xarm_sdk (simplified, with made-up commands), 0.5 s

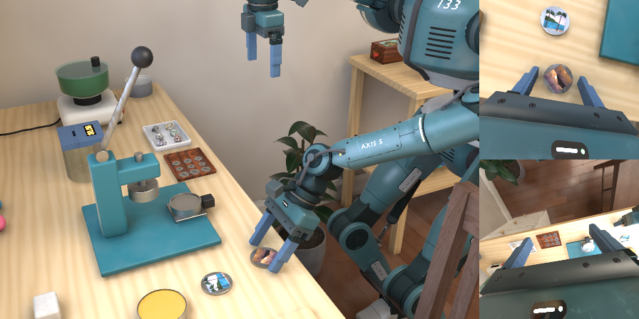R 469 -103 1036, 0 0 -100, 0 100 0, 110. L 609 202 776, 57 0 -82, 0 -100 0, 77. Camera 950 925 1444, -33 -80 -50, -92 39 -3
right.set_servo_cartesian([468.8, -103.3, 1035.8, 179.9, 0.0, 180.0])
right.set_gripper_position(850)
left.set_servo_cartesian([608.8, 202.3, 775.6, 180.0, -34.6, 0.1])
left.set_gripper_position(592)

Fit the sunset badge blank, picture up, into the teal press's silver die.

right.set_servo_cartesian([469.0, -103.3, 1035.7, 179.9, 0.0, 180.0])
left.set_servo_cartesian([608.8, 202.4, 778.1, 180.0, -34.7, 0.1])
left.set_gripper_position(538)
